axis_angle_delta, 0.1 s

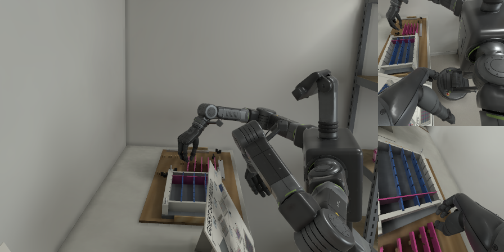R 569 -190 102, 3 -2 -100, 59 81 0, 12, tips 15 33 124, 24 60 126, 6 61 125, -10 41 66, -21 39 60. L 187 278 202, -58 4 -81, -36 89 30, 96, tips 15 12 123, 21 -106 124, 4 -106 125, -13 -107 122, -28 -104 102. Base. Camera 196 1338 659, 23 -94 -25, -97 -25 4

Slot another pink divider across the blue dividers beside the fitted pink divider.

right position: 0.6 -2.0 -0.1; rotation: 0.02 0.05 -1.00 10.0; gripper: 1.2; thumb: 0.0 0.0 0.0; index: 0.0 0.0 -0.1; middle: 0.0 0.0 0.0; little: 0.0 0.0 0.0
left position: 0.0 0.0 0.0
base: 0.0 0.0 0.0
